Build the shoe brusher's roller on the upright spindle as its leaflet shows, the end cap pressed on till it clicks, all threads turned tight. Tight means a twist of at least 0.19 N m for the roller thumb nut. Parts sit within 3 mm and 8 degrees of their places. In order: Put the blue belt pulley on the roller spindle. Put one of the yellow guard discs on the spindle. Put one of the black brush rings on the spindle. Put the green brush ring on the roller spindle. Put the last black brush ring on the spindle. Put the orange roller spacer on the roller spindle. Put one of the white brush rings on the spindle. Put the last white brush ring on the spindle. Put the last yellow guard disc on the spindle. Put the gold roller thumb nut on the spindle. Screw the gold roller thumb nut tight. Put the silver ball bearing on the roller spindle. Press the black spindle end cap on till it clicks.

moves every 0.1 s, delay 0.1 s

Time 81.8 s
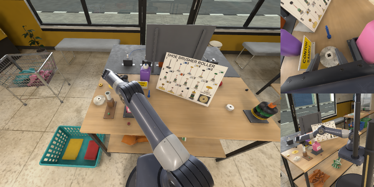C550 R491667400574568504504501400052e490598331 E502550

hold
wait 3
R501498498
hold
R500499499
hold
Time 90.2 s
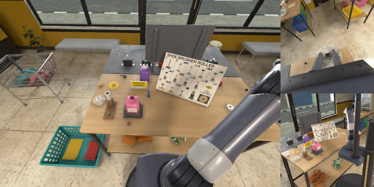C550 R705616348574567493490501401030e596561302 E502550

R499521499
R499525499
R499527500
R499528499
R499526499
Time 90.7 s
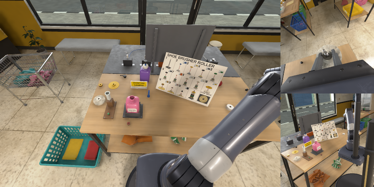C550 R705630348574567493490501401030e598564303 E502550

R499519499
R498511499
R499504499
hold
hold
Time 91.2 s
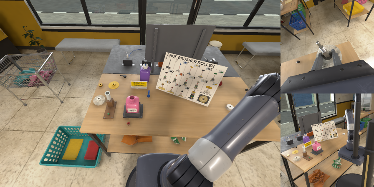C550 R705638348574567493490501401030e600568304 E502550

R499499499500500500515
hold
hold
hold
R495495501
R488488503
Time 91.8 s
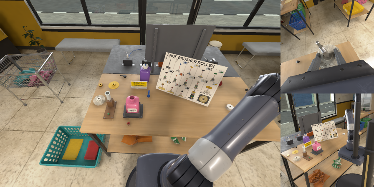C550 R705638348574567493490501401045e600568304 E502550

R475480507500499500506
R462475512500498500500
R452475517500497500500
R445479520500496500500
R441484522500495500500
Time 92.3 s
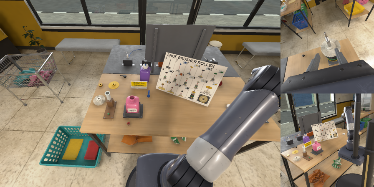C550 R690628354574567495493501400051e589556304 E502550

R440489522500494500500
R440494521500494501500
R439497520500493501500
R439500519500492500500
R437502519499491500500
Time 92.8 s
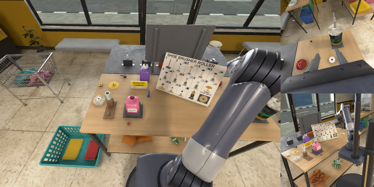C550 R658623366574567504504501400051e571544303 E502550

R438504518499491501500
R438505517500491501500
R438505516501490500500
R437506516500489500500
R438506517500489501500
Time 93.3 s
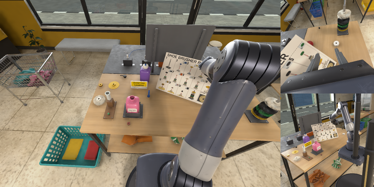C550 R624625376573566517522501402051e556538302 E502550

R439506517500489501500
R438506517500489500500
R438505518500489500500
R439504519500489501500
R438504520500489501500
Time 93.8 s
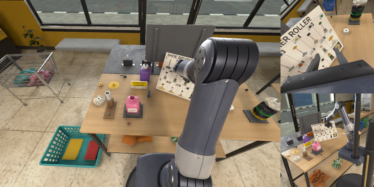C550 R590628387568566531541501409051e543537302 E502550

R438504520500489500500
R439504519501489500500
R439503519501490501500
R438503517500490501500
R438502516500490500500
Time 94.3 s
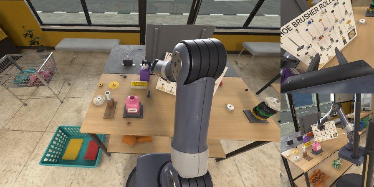C550 R556630398560566544559501419051e531540306 E502550

R438502514500490500500
R436503513500491500500
R436503510500491500500
R436503507501491501500
R436502505501491501500
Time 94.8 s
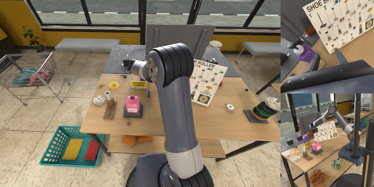C550 R521632406552566554572500430051e517545310 E502550

R436503502500491501500
R435504499500491500500
R436503496500491500500
R438503493500491501500
R438504490500492501500
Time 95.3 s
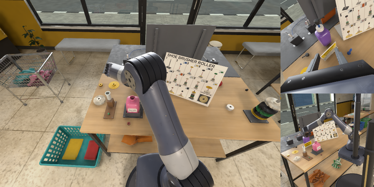C550 R486634407542566562582501443051e502552310 E502550

R437505487500492500500
R438507484500491500500
R440508482500491501500
R441512479500492501500
R444516477500493500500
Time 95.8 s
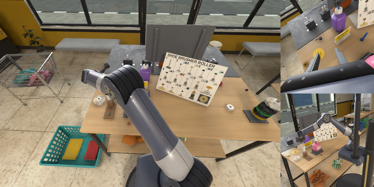C550 R451638400532567567590501457051e487561307 E502550

R447523475500493500500
R452531475500493501500
R463538479500494501500
R475543484500496501500
R487539490500498501500
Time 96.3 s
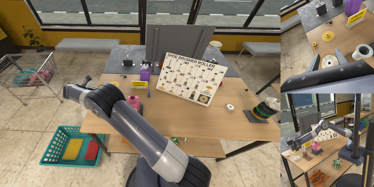C550 R424653388523567571595501468051e472575303 E502550

R496529495500498500500
R500516498500499500500
R501507499
hold
hold
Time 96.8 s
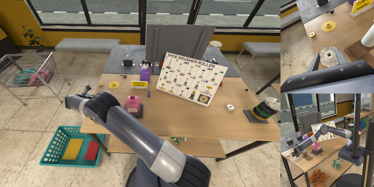C550 R420666385521567571595501470051e468583303 E502550

hold
R501499499
R502499499
R502498499
R502498499
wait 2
R502507503
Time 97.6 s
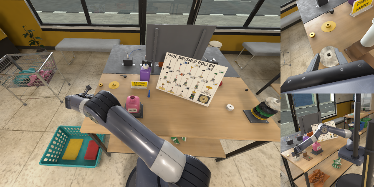C550 R421666385521567571595501470051e468583303 E502550

R503514507
R504518507
R503517505
R501513502
R501508501
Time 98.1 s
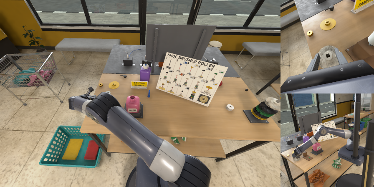C550 R422673388521567571595501470051e468588305 E502550

hold
hold
R501499499500500500469
hold
hold
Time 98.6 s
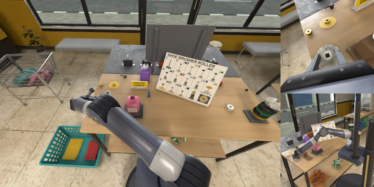C550 R422675388521567571595501470045e467590306 E502550

hold
hold
hold
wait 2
R501488500
R503475502
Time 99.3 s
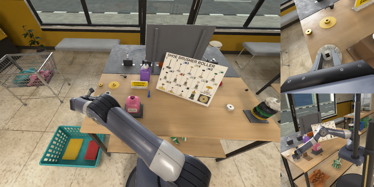C550 R422675388521567571595501470030e467590306 E502550

R509460507500502500500
R517451512500503500500
R526448516500504500500
R534449519500505500500
R541452521500507500500
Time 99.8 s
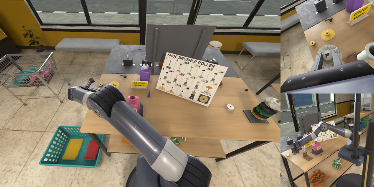C550 R428655393524567570594501467030e474576306 E502550

R545458521500507500500
R549463521500507500500
R553466521500508500500
R556470520500508500500
R559472518500508500500
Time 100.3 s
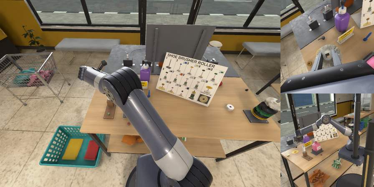C550 R453633405532568566589501455030e488562309 E502550

R560474516500509500500
R561477514500509500500
R562480512500509499500
R563482510501509499500
R565484508501509500500
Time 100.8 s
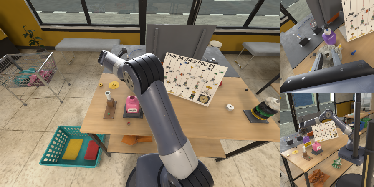C550 R485621413542568560581501442030e503552311 E502550

R566486505500509500500
R564487503500510500500
R565488501500510500500
R565490497500509500500
R567491495500510499500
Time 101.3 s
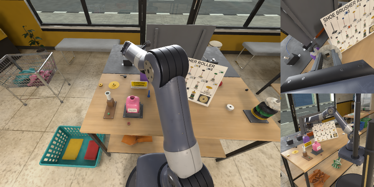C550 R520614416552568552570501428030e518546311 E502550

R566492492500510499500
R565493490500510500500
R564493488500510500500
R564494486500510500500
R565495483500510500500
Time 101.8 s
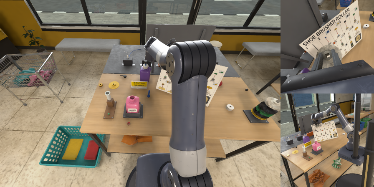C550 R555610412561568542555501417030e531542309 E502550

R564495480501510500500
R562496478500511499500
R561496477500511499500
R562496475500511500500
R561496472500510500500
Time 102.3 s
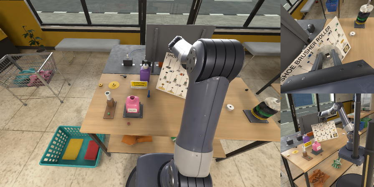C550 R590608401568567529538501408030e543539305 E502550

R559497471500510500500
R559497470500511499500
R559497469500511499500
R558497468500511500500
R557496468500511500500
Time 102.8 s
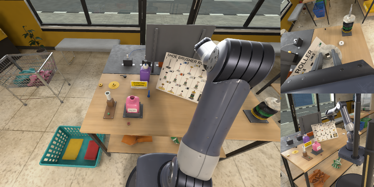C550 R622607385573567515519501402030e554538302 E502550

R558496468500511499500
R558496468500511499500
R556496468500510500500
R557495467500510500500
R556495469500510499500
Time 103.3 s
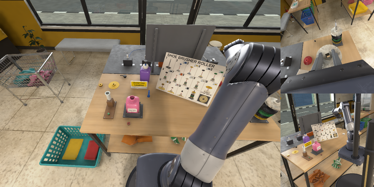C550 R654605368574567500499501400030e567541300 E502550

R554496470500509499500
R546497474500507499500
R535497481500506499500
R522498488
R510499494500501500500
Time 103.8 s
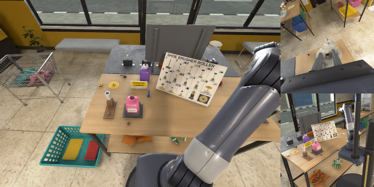C550 R680604354573567489484501401030e580547300 E502550

hold
hold
R499498500
R500498499
R507500498
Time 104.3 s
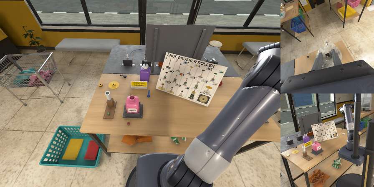C550 R683604352573567488483501401030e581548300 E502550

R515502497
R525505495
R531506494
R534506494501499499500
R533505494
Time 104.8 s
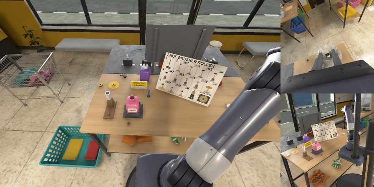C550 R695606350573567488483501401030e588554302 E502550

R527504495500499499500
R519503496
R510505497
R503508499
R499511500
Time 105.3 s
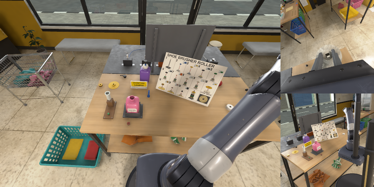C550 R706609348574566489484501401030e596562303 E502550

R498513499
R498516499
R499518499
R499521499
R499522499
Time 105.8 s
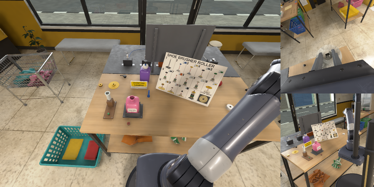C550 R706618348574566489484501401030e597563303 E502550

R499524499
R499524500
R500519500
R500511499
R499505499
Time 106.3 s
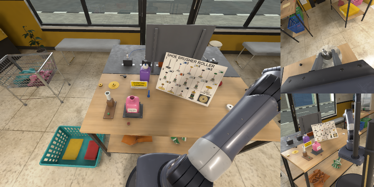C550 R706630348574566489484501401030e599567305 E502550

hold
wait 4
R498499499
hold
hold
R499499500500500501516
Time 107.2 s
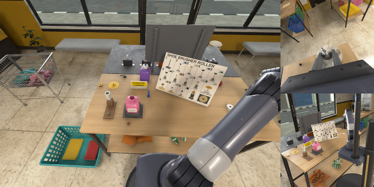C550 R706631348574566489484501401030e599567305 E502550

hold
hold
R499499499
R498498499
R491492502
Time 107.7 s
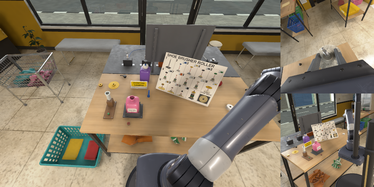C550 R705631348574567489484501401046e599567305 E502550

R482483506500499499506
R470475512499497498500
R459472518499495498500
R450473524498491497500
R446478527498488495500
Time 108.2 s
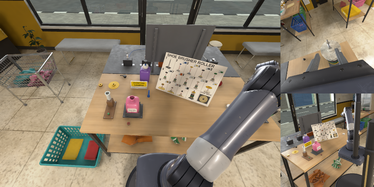C550 R693622354575565492489500401052e590558305 E502550

R444485529498486494500
R443490530498485495500
R441494531498483495500
R441498530499482496500
R440502528499481497500
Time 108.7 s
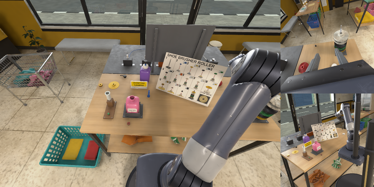C550 R663615370581557510515496401052e571544303 E502550

R440505527499480498500
R439508526499479498500
R438510524500479499500
R437511521500479500500
R437513519499479501500
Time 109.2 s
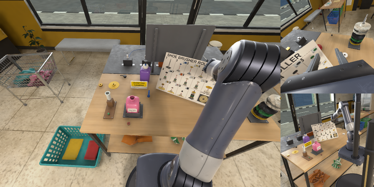C550 R631618385575554539550493414052e558538300 E502550

R437514517498479502500
R435515516498479503500
R435516514498479503500
R434517512498479504500
R435517510498480504500
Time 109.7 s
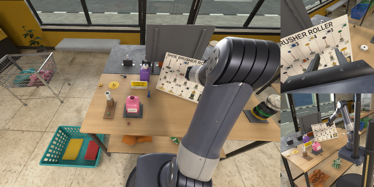C550 R595626395553557563579492440052e549535298 E502550

R435517509497480504500
R433518508496479504500
R435516507497479504500
R434517506496480505500
R438517506496481505500
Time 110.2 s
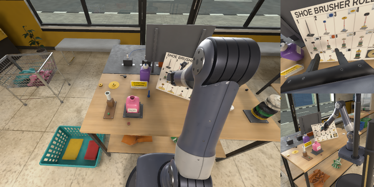C550 R559635400523564574596496474052e542536300 E502550

R454512505497486503500
R472507503498491502500
R479504502499493502500
R481503502499494501500
R480504502499494501500
